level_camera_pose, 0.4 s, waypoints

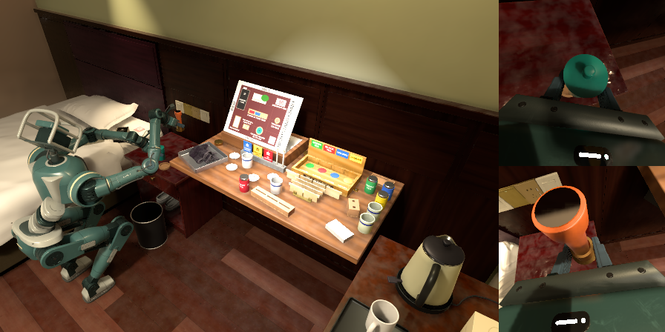R -425 913 1746, 47 64 61, 80 0 -60, 38. L -580 1120 1758, 65 71 28, 40 0 -92, 54. Base. Camera 1239, 0 57 82, 100 0 0
R394728687547564561580500440038 L355780690565571528540500408054 B500500500

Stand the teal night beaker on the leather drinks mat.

R394728686547564561580500440001 L357785687565571527539500408047
